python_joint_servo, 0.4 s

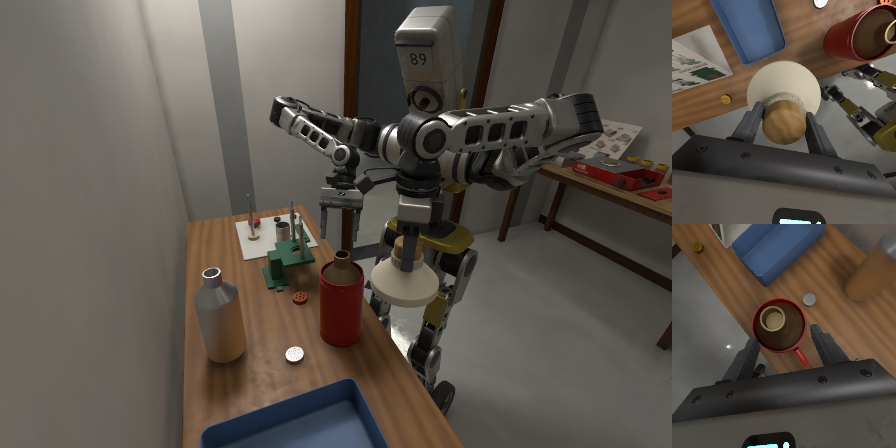R joints 112 34 -109 129 -111 57 -113, 404 -30 301, 45 32 -83, 59 -81 1, 72. L joints 133 32 -130 74 -52 88 151, 510 240 421, 0 0 -100, -85 -53 0, 55. Torso joints 464. Base. Camera 951 494 753, -63 -61 -48, -70 71 1
right.servo_j([1.961, 0.601, -1.900, 2.247, -1.937, 1.003, -1.976])
right.gripper.move(0.072)
left.servo_j([2.323, 0.551, -2.272, 1.295, -0.910, 1.540, 2.630])
left.gripper.move(0.055)
torso.move(0.464)
base.move(0.000, 0.000, 0.000)

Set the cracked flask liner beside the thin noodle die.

right.servo_j([1.929, 0.464, -1.871, 2.157, -1.991, 1.053, -1.827])
left.servo_j([2.323, 0.551, -2.272, 1.296, -0.909, 1.539, 2.630])
left.gripper.move(0.045)
